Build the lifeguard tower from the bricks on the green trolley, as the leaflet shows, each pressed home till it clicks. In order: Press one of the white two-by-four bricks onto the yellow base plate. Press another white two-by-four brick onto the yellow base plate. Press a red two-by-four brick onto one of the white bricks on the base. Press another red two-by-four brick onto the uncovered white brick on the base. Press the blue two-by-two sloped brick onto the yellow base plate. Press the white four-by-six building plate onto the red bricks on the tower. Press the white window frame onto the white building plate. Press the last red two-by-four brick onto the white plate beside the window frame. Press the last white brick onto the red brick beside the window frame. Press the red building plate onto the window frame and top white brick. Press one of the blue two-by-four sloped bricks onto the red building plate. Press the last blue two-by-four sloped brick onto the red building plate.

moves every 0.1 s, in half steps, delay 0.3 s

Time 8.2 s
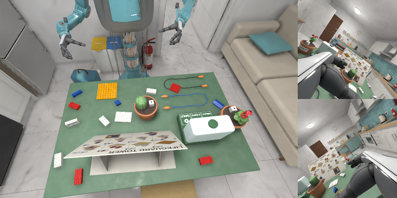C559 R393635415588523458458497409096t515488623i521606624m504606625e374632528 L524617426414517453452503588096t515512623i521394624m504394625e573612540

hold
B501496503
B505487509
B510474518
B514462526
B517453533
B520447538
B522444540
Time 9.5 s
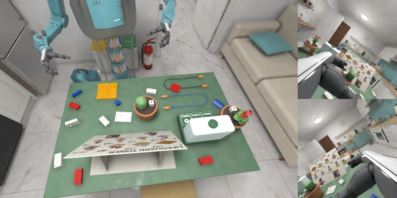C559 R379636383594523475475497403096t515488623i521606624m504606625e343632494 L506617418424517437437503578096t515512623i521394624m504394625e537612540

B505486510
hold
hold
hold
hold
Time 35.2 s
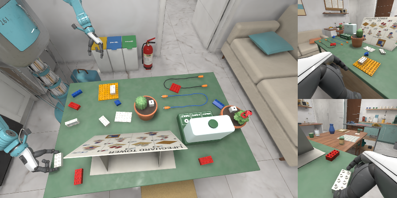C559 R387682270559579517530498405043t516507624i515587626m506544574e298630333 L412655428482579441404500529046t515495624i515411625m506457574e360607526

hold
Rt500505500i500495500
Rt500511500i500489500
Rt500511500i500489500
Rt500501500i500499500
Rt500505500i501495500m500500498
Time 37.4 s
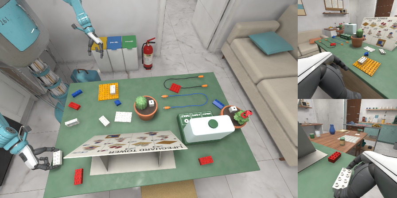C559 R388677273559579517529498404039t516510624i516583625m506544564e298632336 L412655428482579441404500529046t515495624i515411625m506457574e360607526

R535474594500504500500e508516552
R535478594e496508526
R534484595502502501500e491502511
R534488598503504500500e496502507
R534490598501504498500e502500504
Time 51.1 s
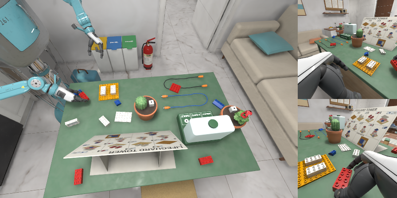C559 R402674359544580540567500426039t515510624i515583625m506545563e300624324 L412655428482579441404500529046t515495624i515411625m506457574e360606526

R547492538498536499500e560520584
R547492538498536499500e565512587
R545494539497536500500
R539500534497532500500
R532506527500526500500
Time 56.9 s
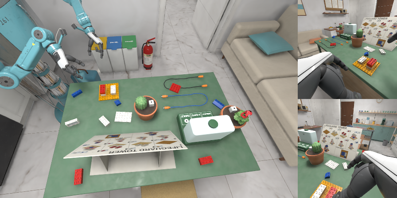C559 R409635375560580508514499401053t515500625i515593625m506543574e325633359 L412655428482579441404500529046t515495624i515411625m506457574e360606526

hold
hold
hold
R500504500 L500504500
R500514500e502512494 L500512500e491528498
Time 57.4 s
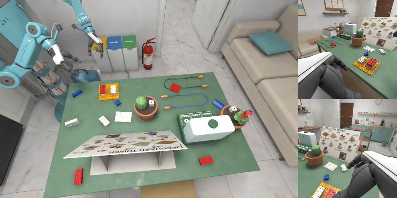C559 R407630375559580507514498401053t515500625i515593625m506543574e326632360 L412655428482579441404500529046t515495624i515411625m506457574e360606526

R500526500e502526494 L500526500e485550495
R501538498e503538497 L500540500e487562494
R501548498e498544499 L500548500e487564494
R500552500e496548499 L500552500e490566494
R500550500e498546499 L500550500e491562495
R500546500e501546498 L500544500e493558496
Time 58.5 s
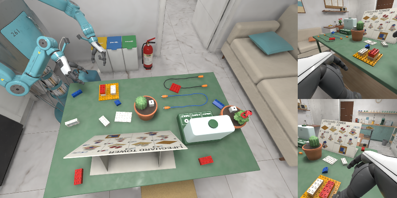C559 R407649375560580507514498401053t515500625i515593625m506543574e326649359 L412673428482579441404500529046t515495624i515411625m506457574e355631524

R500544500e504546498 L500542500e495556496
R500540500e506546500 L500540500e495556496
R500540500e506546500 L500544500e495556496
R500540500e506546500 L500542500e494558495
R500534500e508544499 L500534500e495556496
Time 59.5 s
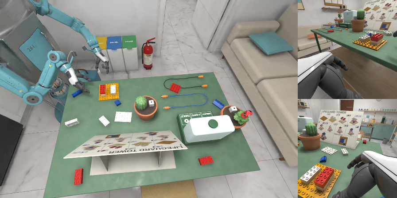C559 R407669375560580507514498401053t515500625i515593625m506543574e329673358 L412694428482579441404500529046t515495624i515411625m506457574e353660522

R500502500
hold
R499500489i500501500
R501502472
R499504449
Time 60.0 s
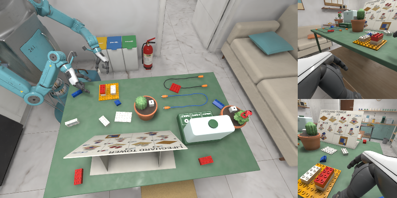C559 R407669375559580507514498401053t515500625i515593625m506543574e330673358 L412694428482579441404500529046t515495624i515411625m506457574e352661522

R498504429501498498500e461510477
R498504414e451514487
R497504402e454508474
R500504397e461496453
R500504397e465490443
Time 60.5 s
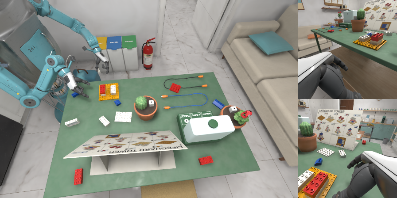C559 R407670363560580508515499401054t515500625i515594625m506543574e322675353 L412694428482579441404500529046t515495624i515411625m506457574e352661522

R497504397501500498500e465488443
R497506397e465486446
R500504397e468482448
R498504398e470480453
R497504397498500499500e473480455
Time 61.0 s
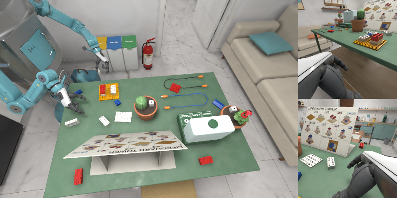C559 R406671339560580509515500401054t515500625i515594625m506543574e315673342 L412694428482579441404500529046t515495624i515411625m506457574e352661522

R497504397e476480458
R498504398e479478460
R498504398501498498500
R498504398
R497506397498500499500
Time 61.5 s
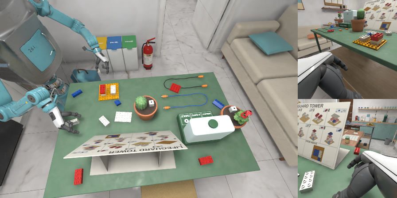C559 R406672311560579509516499401054t515500625i515594625m506543574e307668329 L412694428482579441404500529046t515495624i515411625m506457574e352661522

R498504398
R498504398498500499500e500470466
R498504398e503466466
R497504397498500499500e509466468
R497504402e514468472
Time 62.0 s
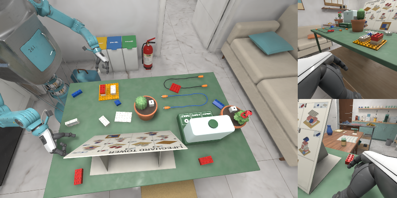C559 R406673284561579510517500401054t515500625i515594625m506543574e305661320 L412694428482579441404500529046t515495624i515411625m506457574e352661522

R498504414498500499500e517470475
R499504431
R499502449 L500500500
R501502469
hold
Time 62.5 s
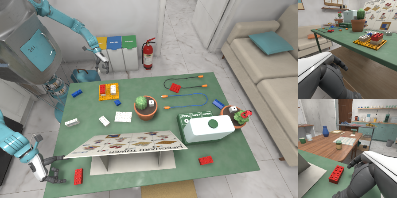C559 R405674258562578510517499402054t515500625i515594625m506543574e308652312 L412694428482579441404500529046t515495624i515411625m506457574e352661522

R500500497
hold
hold
R513506503t500504500i500495500
R526512507
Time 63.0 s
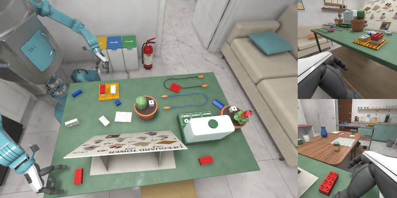C559 R405674250562578510517499402054t515500625i515594625m506543574e310649310 L412694428482579441404500529046t515495624i515411625m506457574e352661522

R537518509498500499500t500501500i500499500
R545524510t500505500i500496500m500500499
R540528508t500501500i500499500m500500501
R530528508t500503500i500496500m500500499
R517524504t500499500i500501500m500500501
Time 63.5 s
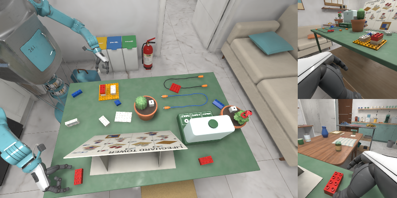C559 R411677252562578510517498402049t515503625i515591625m506543574e315650311 L412694428482579441404500529046t515495624i515411625m506457574e352661522

R509518502
Ri500501500
hold
hold
Rt500505500i500495500
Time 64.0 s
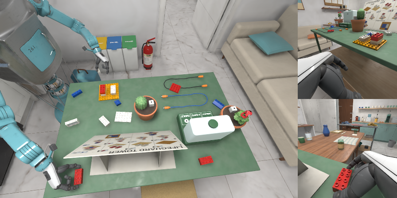C559 R417683253562578510517498402047t515505625i515589625m506543574e322650314 L412694428482579441404500529046t515495624i515411625m506457574e352661522

Rt500510500i500489500
Rt500511500i500488500
Rt500499500i499500500
Rt500503500i500497500m500500499
Rt500508500i501492500m500500497
Rt500512499i501488499
Rm500500497
Rt501512499i501488499m500500497
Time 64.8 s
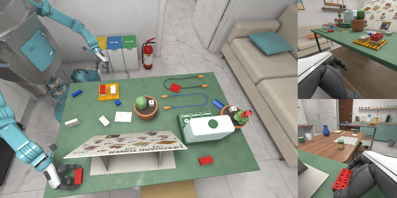C559 R417683253562578509517498402040t515508625i515583626m506543574e322651314 L412694428482579441404500529046t515495624i515411625m506457574e352661522

Rm500500497
Rm500500497
Rm500500497
hold
Rm500500497
hold
R500498500m500500497
R500482500
R500460500
R499436510m500501499
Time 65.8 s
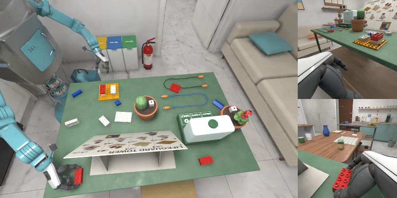C559 R417683253562578509517498402039t515509624i515583625m506544565e322651314 L412694428482579441404500529046t515495624i515411625m506457574e352661522

R499426526
R497434553
R494452580
R496474597502502501500e477524514
R496490605e480528520
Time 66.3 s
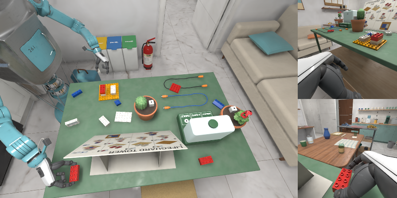C559 R416669257562578509517498401039t515509624i515583625m506544563e320649312 L412694428482579441404500529046t515495624i515411625m506457574e352661522

R497500608
R497502608
R497504608503500500500
R497504608
R499502608e509526532
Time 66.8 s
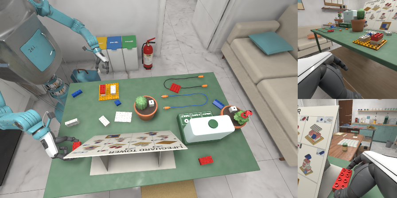C559 R415664282562578508516498401039t515509624i515582625m506545563e315656317 L412694428482579441404500529046t515495624i515411625m506457574e352661522

R502502608e515522532
R509502606e525522538
R518502605502500501500e537520545
R525502603e545516549
R531500601500500500500e551512552
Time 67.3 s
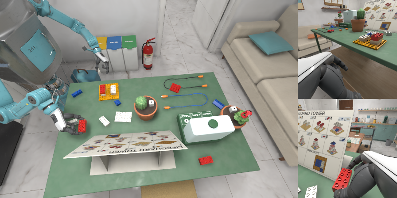C559 R415665311562578509515499401039t515509624i515582625m506545563e316664326 L412694428482579441404500529046t515495624i515411625m506457574e352661522

R538500599e555508556
R543500598e557504560
R543500598500500500500e556498561
R543500598e553494561
R543500598e550492564
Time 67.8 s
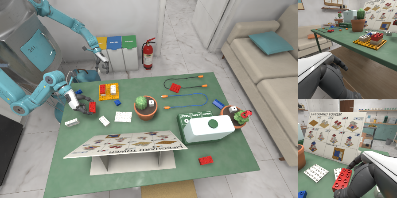C559 R423665338562578508515499401039t515509624i515582625m506545563e328668339 L412694428482579441404500529046t515495624i515411625m506457574e352661522

R543502598500500500500e549488566
R544508596498502499500e545486568
R541514591e537484564
R531528571
R521538550
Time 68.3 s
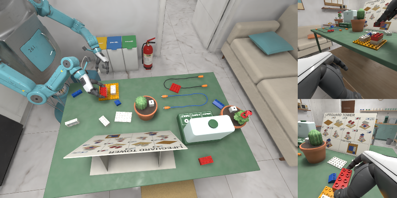C559 R434665364562578508514498401039t515509624i515582625m506545563e342666356 L412694428482579441404500529046t515495624i515411625m506457574e352661522

R509538523
R503530508
R500516500
R498506499
hold
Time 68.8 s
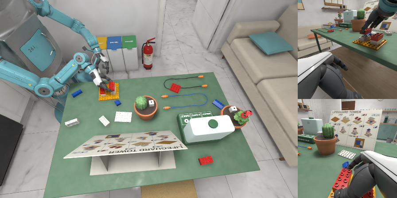C559 R440673377563578507514498401039t516509624i515582625m506545563e347664368 L412694428482579441404500529046t515495624i515411625m506457574e352661522

hold
R503504500
R506506500
R503508500
R500508500
R500510500
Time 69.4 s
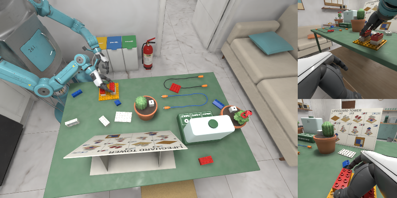C559 R440675377563578507514498401039t516509624i515582625m506545563e346665368 L412694428482579441404500529046t515495624i515411625m506457574e352661522

R500510500
R500510500
Rt499512499
hold
hold
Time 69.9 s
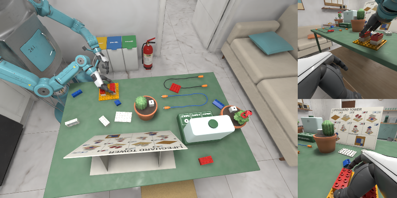C559 R441676377563577507514498401039t516509624i515583625m506545563e346665368 L412694428482579441404500529046t515495624i515411625m506457574e352661522

Rt499521498i501479497m500500501
R501510498t501534494i503467493
R503512500t501537492i503464491
R503516500t501539491i504463490m500500499
R503520500i504463490
R503526500
R506528500
R504528498t502538491
R501528498
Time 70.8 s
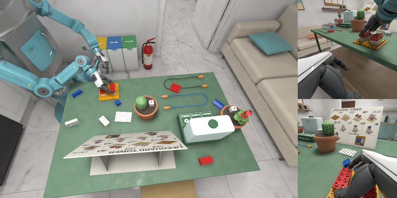C559 R441677377564577507514498401038t516510624i516582625m506545563e345665368 L411693428482579441404500529046t515495624i515411625m506457574e352661522

R497528497
R494530498
R491530498
hold
R494526498
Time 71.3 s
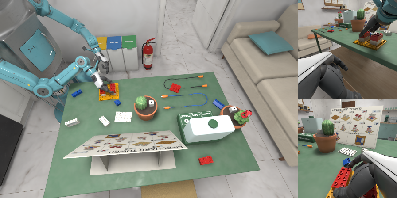C559 R441678377564576507514497401038t519510624i518582626m506545563e345666368 L411694428482579441404500529046t515495624i515411625m506457574e352661522

hold
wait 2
R498518499t498520498i499480497
R501514498t499500500i500499500
R503510500t500499500i500501500
R506504500t500499500i500501500
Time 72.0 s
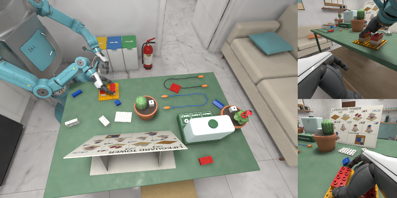C559 R440678377565576507514497401038t521511624i518582626m506545563e344666367 L411694428482579441404500529046t515495624i515411625m506457574e352661522

R506496500t500499500i500502500
R503494500t500498500i500502500
R500492500t498492500i499509500m500499504
R500488500t496492500i498509500m500498507e507494495
R500480500t496495500i498506500m500498508e510492495
